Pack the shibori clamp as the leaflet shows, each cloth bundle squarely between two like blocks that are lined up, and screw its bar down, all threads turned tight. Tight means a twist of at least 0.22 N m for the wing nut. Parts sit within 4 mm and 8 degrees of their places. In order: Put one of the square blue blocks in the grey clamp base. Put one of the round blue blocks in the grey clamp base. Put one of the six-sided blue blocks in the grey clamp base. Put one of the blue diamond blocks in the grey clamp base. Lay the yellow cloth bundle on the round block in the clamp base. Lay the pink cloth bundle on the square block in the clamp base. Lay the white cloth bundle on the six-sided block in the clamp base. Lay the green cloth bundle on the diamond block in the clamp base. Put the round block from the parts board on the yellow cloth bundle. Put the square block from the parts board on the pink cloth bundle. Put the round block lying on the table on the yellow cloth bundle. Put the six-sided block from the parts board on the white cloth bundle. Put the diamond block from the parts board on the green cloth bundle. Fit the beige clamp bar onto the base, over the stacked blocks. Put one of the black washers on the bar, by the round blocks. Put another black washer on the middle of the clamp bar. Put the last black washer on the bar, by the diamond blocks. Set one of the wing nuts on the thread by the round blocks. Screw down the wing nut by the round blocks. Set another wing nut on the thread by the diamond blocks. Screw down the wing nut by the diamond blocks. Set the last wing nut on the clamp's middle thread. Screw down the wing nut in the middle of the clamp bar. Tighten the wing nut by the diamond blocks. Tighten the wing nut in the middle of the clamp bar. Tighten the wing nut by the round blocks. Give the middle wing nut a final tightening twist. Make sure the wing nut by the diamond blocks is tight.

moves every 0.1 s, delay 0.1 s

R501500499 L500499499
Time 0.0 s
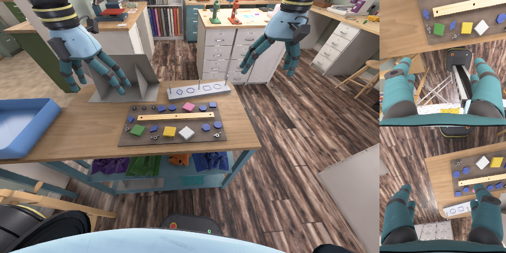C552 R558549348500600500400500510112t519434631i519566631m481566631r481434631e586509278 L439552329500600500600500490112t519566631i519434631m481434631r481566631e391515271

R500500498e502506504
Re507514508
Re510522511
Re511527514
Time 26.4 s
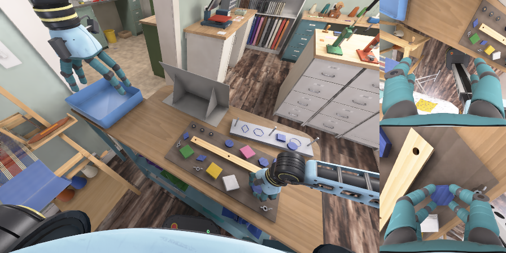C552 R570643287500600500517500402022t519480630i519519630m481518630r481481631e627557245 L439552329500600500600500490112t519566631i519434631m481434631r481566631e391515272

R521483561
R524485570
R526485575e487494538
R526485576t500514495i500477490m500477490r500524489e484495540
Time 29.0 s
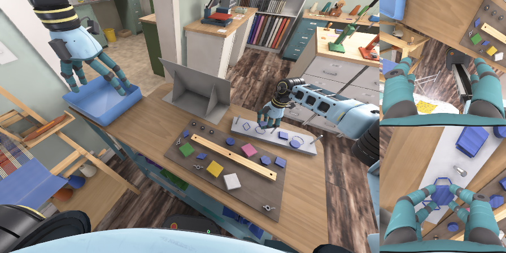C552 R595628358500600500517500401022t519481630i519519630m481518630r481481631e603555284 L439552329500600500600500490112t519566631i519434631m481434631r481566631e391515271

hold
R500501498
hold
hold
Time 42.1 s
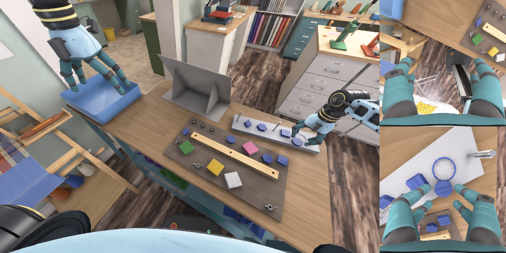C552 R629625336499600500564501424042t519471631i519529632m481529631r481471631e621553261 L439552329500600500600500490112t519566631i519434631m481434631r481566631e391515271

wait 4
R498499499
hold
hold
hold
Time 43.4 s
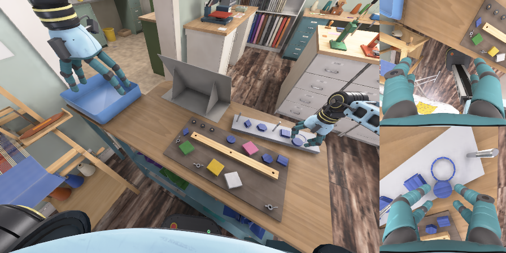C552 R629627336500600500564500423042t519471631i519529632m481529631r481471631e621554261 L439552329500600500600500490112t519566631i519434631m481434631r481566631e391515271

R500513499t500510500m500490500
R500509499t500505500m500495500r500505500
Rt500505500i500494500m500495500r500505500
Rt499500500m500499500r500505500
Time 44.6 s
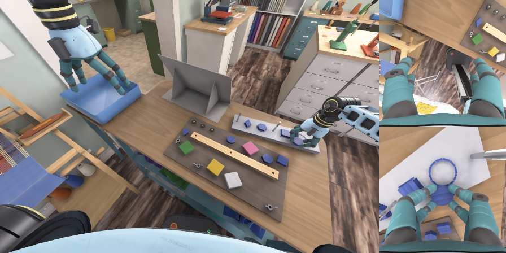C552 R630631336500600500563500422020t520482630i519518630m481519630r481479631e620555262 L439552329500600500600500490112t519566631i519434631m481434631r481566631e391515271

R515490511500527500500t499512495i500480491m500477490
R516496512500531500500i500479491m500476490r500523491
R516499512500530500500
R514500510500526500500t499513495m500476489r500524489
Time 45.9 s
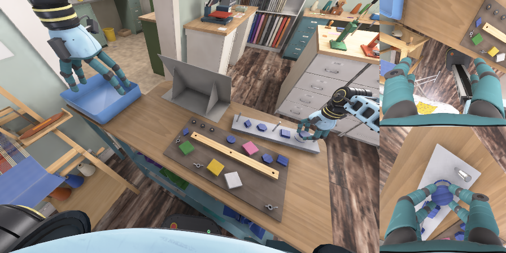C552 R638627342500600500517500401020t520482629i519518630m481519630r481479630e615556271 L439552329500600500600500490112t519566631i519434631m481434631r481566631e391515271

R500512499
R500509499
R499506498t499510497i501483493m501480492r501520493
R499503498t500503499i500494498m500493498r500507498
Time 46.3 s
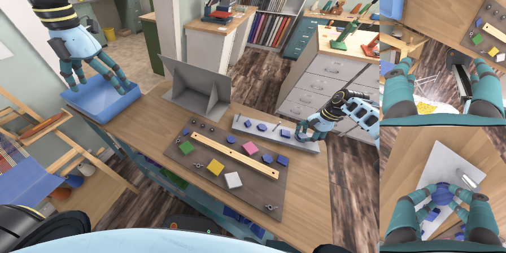C552 R638631342494600498517499401020t520482629i519518630m481519630r481479630e611559275 L439552329500600500600500490112t519566631i519434631m481434631r481566631e391515271

R499501499500500500500t500499500i500501500m500501500r500499500
R499500499t500497500i500503500m500503500r500497500
Rt500496500i500504500m500504500r500496500
hold
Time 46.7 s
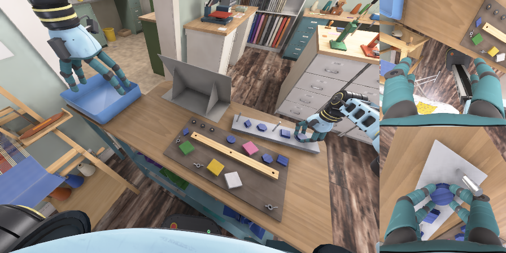C552 R638632343494600498517499401024t520480630i519520631m481522631r481477631e611560275 L439552329500600500600500490112t519566631i519434631m481434631r481566631e391515271

hold
Rr500500499
Rt499499500i500502500m500501500r500501500
Rt499498501i500503500m500502500r500499500
Rt499498501
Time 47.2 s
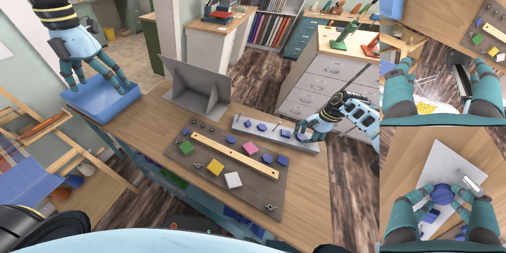C552 R638633343494600498517499401032t520476630i519524631m481525631r481475631e611560275 L439552329500600500600500490112t519566631i519434631m481434631r481566631e391515271

Rt499498501
hold
Rt500499500
Rt500499500
R499499499501500498500t500505500i500496500m500496500r500504500
R498498499502500495500t500505500
R497498499502500494500m500496500
Rt500503500i500496500m500499500r500504500
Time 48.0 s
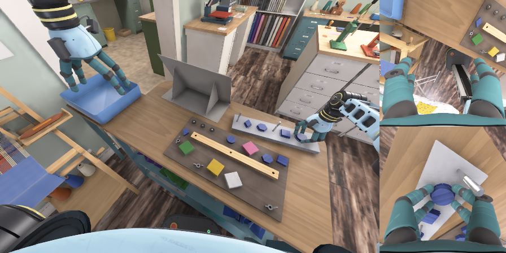C552 R638633343496600499517500401030t519477631i519523631m481524631r481476631e612559274 L439552329500600500600500490112t519566631i519434631m481434631r481566631e391515271

Rm500501500r500504500
R499499499500500499500i500499500m500497500r500502500
Rt500504498i500494498m500491497r500506498
Rt500507498i500488497m500485496r500511497
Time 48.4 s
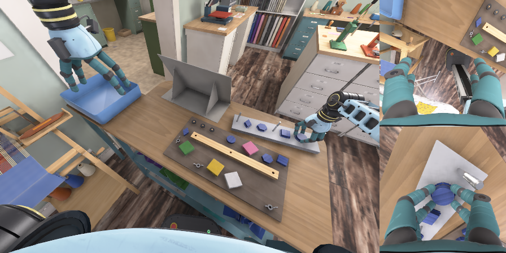C552 R638632343500600500517500401026t519479631i519522631m481524631r481478631e613558272 L439552329500600500600500490112t519566631i519434631m481434631r481566631e391515271

Rt500507497i500488496r500512496
R499499498
R498499498
hold
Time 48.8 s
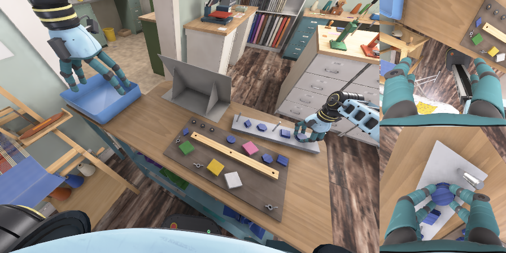C552 R638632343500600500517500401022t519481630i519519630m481521631r481479631e613558272 L439552329500600500600500490112t519566631i519434631m481434631r481566631e391515271

Rt499504499i500493498m500491497r500509497
Rt500501499i500498499m500497499r500503499
Rt500499500i500501500m500501500r500499500
Rt500497500i500503500m500503500r500497500
Rt500497500i500504500m500504500r500496500
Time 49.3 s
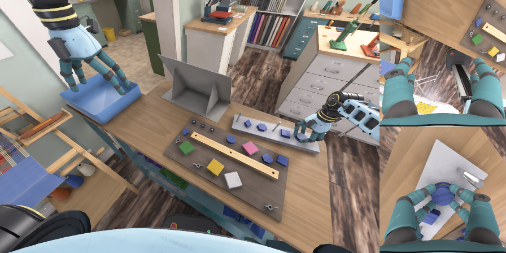C552 R638632343500600500517500401024t519480630i519520630m481522631r481478631e614558272 L439552329500600500600500490112t519566631i519434631m481434631r481566631e391515271

Rt500497500i500503500
Rm500501500r500499500
Rt500498500i500502500m500501500
Rt500498501
Rt499498501i500502500r500499500
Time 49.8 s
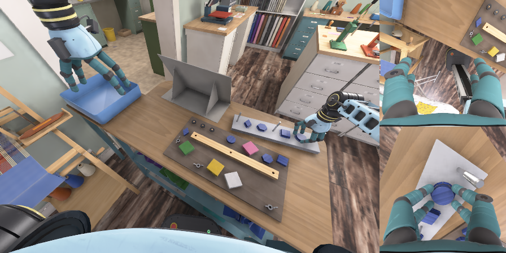C552 R638632343500600500517500401034t519475630i519525630m481526631r481474631e614558272 L439552329500600500600500490112t519566631i519434631m481434631r481566631e391515271

Rt499498501i500502501
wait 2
R499489498e501491499
R498479498e503486497
R492472496500501500500e508485491
R482472493500503500500e511484485
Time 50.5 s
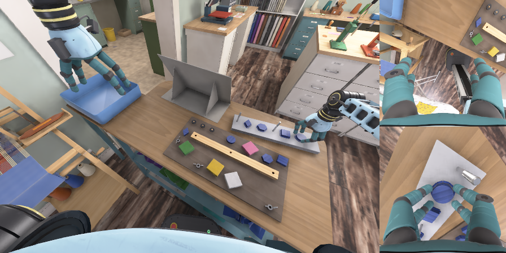C552 R637630342500600500517500402037t518474631i519527631m481526631r481473631e614557271 L439552329500600500600500490112t519566631i519434631m481434631r481566631e391515271

R466476488500506500500e515487478
R450479483500509500500t500494500i500506500m500507500r500494500
R435485477500512500500t500485500i500514500m500515500r500486500
R424489474500515501500
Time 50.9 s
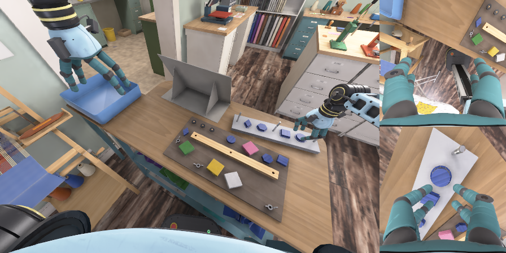C552 R629622340501600500512500401039t518473631i519527631m481527631r481473631e619551265 L439552329500600500600500490112t519566631i519434631m481434631r481566631e391515271

R418496471500518501500r500490500
R416501471500520501500
R415506470500522501500
R414508470499522502500e496501510
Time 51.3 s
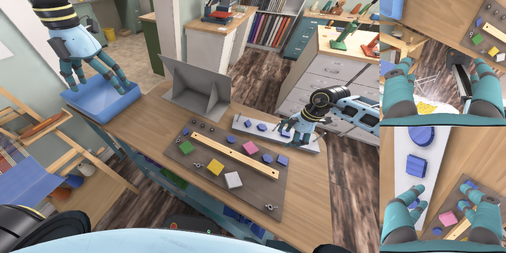C552 R605620332501600501494501400064t518459631i519540631m481540631r481460631e623550258 L439552329500600500600500490112t519566631i519434631m481434631r481566631e391515271

R414509470499523502500i500501500e493500516
R414509471499523502500e488500524
R414510470500523501500
R414509470500522501500
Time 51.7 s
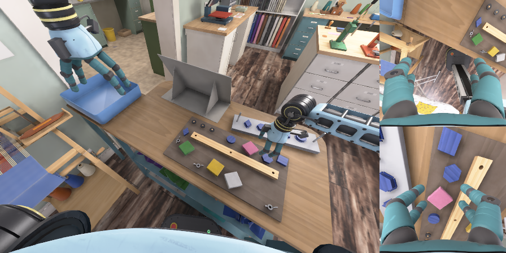C552 R582623324501600500473501404065t518459631i519541631m481541631r481459631e621550261 L439552329500600500600500490112t519566631i519434631m481434631r481566631e391515271

R414510470500521501500
R416509471500519502500
R421509473500517502500e463507543
R429508475500514502500
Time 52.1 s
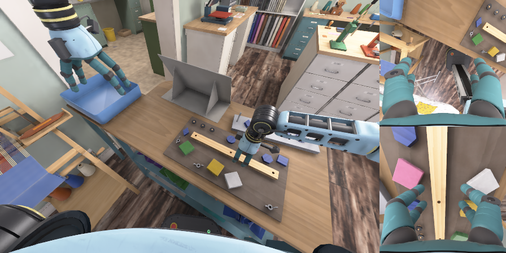C552 R555626314502600500451501413066t518459631i519541631m481541631r481459631e614552273 L439552329500600500600500490112t519566631i519434631m481434631r481566631e391515271

R441506478500511501500
R454505482500508501500
R470503488
hold
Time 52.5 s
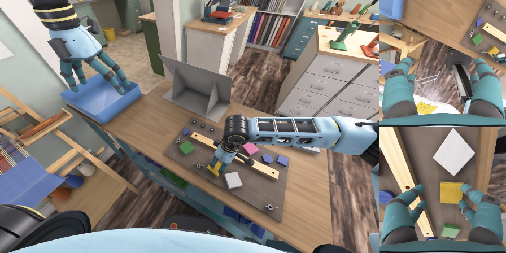C552 R532628306501600500437501422066t518459631i519541631m481541631r481459631e602554284 L439552329500600500600500490112t519566631i519434631m481434631r481566631e391515271

hold
hold
hold
hold
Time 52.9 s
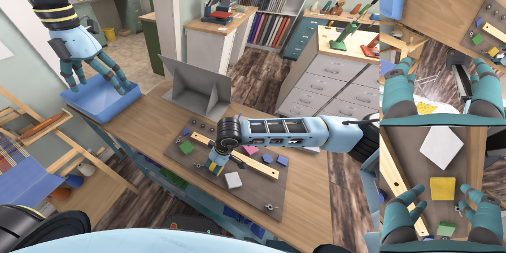C552 R528629305500600500436500423066t518459631i519541631m481541631r481459631e599555286 L439552329500600500600500490112t519566631i519434631m481434631r481566631e391515271

hold
hold
R501500499
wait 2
R501508499
R502515498
R501519498
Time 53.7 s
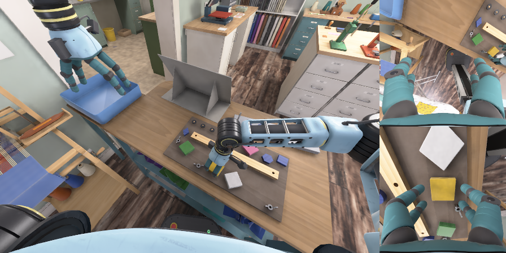C552 R528630305500600500436500423066t518459631i519541631m481541631r481459631e600556286 L439552329500600500600500490112t519566631i519434631m481434631r481566631e391515271

R501518499t500505500i500495500m500494500r500505500
R501514499
R501509499t500505500r500505500
Rt500505500i500495500m500495500r500505500
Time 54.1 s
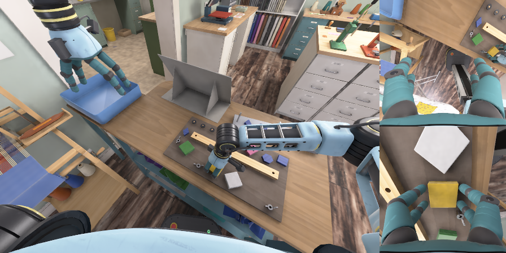C552 R528636305500600500436500423058t518463631i519537631m481536631r481463631e599558286 L439552329500600500600500490112t519566631i519434631m481434631r481566631e391515271

R500502499t500503500m500496500
Rt500509499i500486498m500486498r500514498
Rt500516496i500475494m500475494r500525494
Rt500520495i500470491m500470491r500530491
Rt500517496i500474493m500474493r500526493
R502494500t500512498i500480496m500479496r500520496
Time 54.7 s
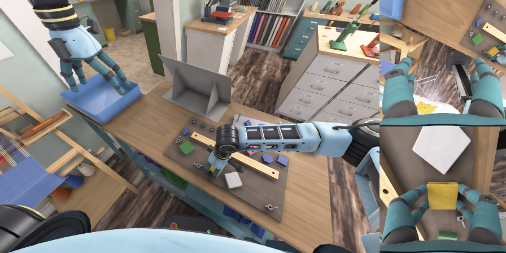C552 R528637305500600500436500423050t518467630i519533631m481533631r481467631e599559286 L439552329500600500600500490112t519566631i519434631m481434631r481566631e391515271

R504484500t500510499i500483497m500482497r500517497
R515478504500499500500t500509499i500485497m500484497r500515498
R530478509500498500500t500508499i500486497m500485497r500514498
R548483515499497500500
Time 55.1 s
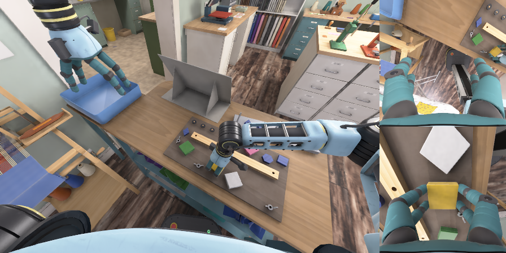C552 R531632305500600500436500423051t518467631i519534631m481533631r481466631e601557285 L439552329500600500600500490112t519566631i519434631m481434631r481566631e391515271

R562487519500495500500m500486498
R572490522500494500500e537487461
R576492523500493500500
R578492524500493500500
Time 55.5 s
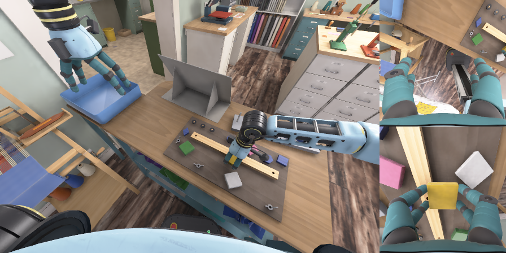C552 R549628312499600500440500420051t518467631i519534631m481533631r481466631e612554275 L439552329500600500600500490112t519566631i519434631m481434631r481566631e391515271

R579492524500493499500
R579492524500492499500
R579492525500492499500
R579492524500492499500
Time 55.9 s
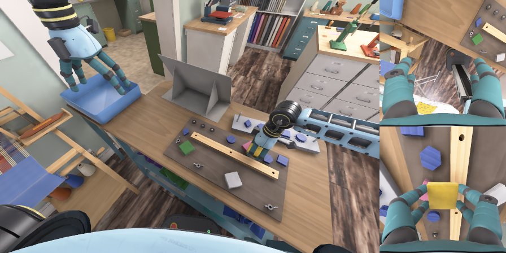C552 R574625320499600499447499415051t518467631i519534631m481533631r481466631e620551263 L439552329500600500600500490112t519566631i519434631m481434631r481566631e391515271

R579492525500492499500
R579493525501492499500
R579494524501492499500e501497500
R578496524501492498500
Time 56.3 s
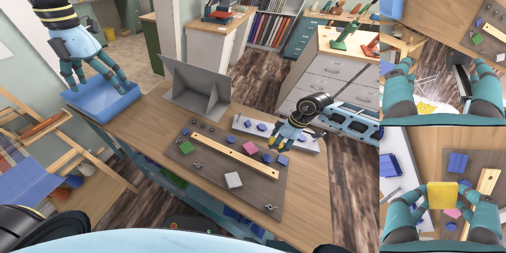C552 R599623329499600499455499411051t518467631i519534631m481533631r481466631e623551258 L439552329500600500600500490112t519566631i519434631m481434631r481566631e391515271

R577499524501492498500m500485497
R573502523500493498500
R567504521500494499500
R556504518
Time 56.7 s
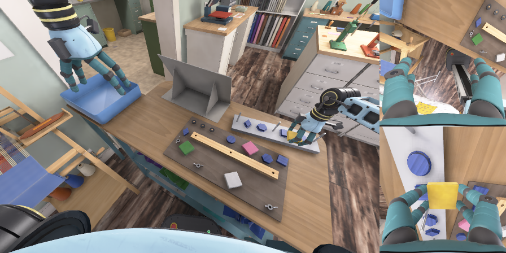C552 R620623336499600499462499407051t518467631i519534631m481533631r481466631e621551261 L439552329500600500600500490112t519566631i519434631m481434631r481566631e391515271

R545503514501497498500
R532502510501498498500
R518501506
hold
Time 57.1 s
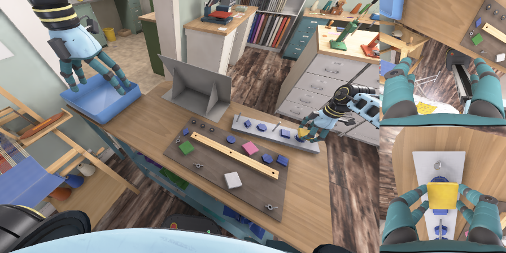C552 R637624341499600499466499406051t518467631i519534631m481533631r481466631e616554269 L439552329500600500600500490112t519566631i519434631m481434631r481566631e391515271

hold
hold
hold
hold
